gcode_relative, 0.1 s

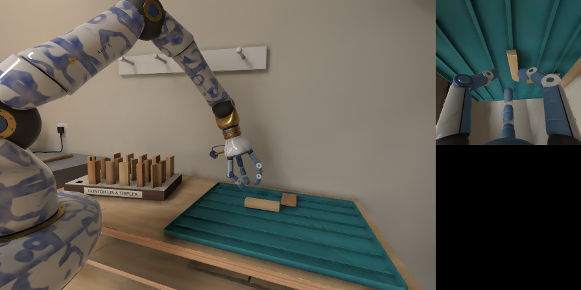R 520 -314 98, -1 -36 -93, 81 -55 20, 38, tips 0 -27 146, 24 14 147, -23 14 146. Base. Camera -142 -452 314, 93 34 -15, 35 -94 3

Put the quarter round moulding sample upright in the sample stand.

G91 G1 X3.7 Y-23.7 Z-7.4 A-0.6 B0.4 C2.6 S38.7
